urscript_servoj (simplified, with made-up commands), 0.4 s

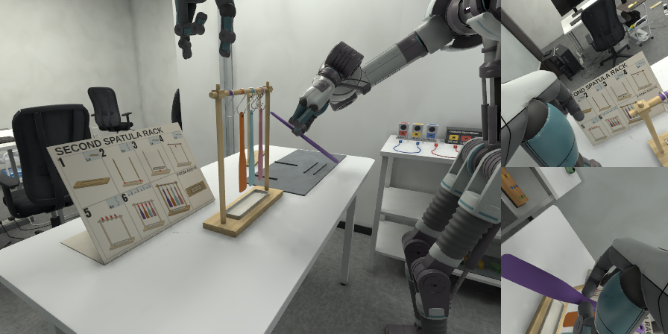R joints 64 10 -77 114 23 -75 10, 521 270 259, 45 -5 -89, 26 96 8, 0, tips 25 43 134, 28 71 135, 9 56 79. L joints 99 79 -78 98 85 -63 9, 678 522 471, 0 0 -100, -98 19 0, 46, tips 21 -13 153, 22 -103 155, 8 -54 93. Torso joints 551. Base. Camera 420 1089 420, 27 -91 -30, -96 -28 -1
right: servoj([1.1239, 0.1777, -1.3372, 1.9851, 0.3980, -1.3015, 0.1793])
right: rq_move(255)
right: set_thumb([0.025, 0.043, 0.134])
right: set_index([0.028, 0.071, 0.135])
right: set_middle([0.009, 0.056, 0.079])
left: servoj([1.7283, 1.3768, -1.3661, 1.7134, 1.4895, -1.1049, 0.1594])
left: rq_move(157)
left: set_thumb([0.021, -0.013, 0.153])
left: set_index([0.022, -0.103, 0.155])
left: set_middle([0.008, -0.054, 0.093])
set_torso([0.551])
set_base([0.000, 0.000, 0.0000])

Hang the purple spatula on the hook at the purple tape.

right: servoj([1.1853, -0.0151, -1.3767, 1.8269, 0.3468, -1.3140, 0.1892])
right: set_thumb([0.026, 0.050, 0.131])
right: set_index([0.029, 0.063, 0.131])
left: servoj([1.7293, 1.3773, -1.3652, 1.7143, 1.4898, -1.1048, 0.1599])
left: set_middle([0.008, -0.055, 0.093])
set_base([0.000, 0.000, 0.0001])
